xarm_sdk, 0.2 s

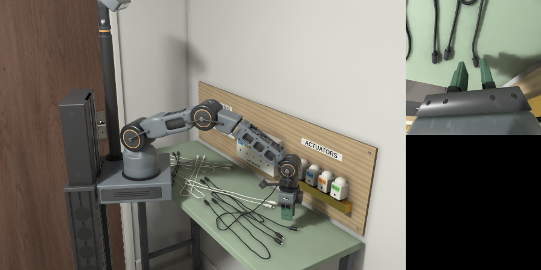R 588 -292 62, 3 -2 -100, 50 87 0, 27. Base. Camera 158 -1516 837, 10 93 -35, 99 -10 0
arm.set_servo_cartesian([588.2, -292.4, 62.0, 179.9, 2.1, 150.3])
arm.set_gripper_position(240)
base.move(0.0, 0.0, 0.0)

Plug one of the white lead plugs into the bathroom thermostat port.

arm.set_servo_cartesian([549.1, -290.7, 104.2, 179.9, 1.8, 149.5])
base.move(-0.1, 0.0, 0.0)
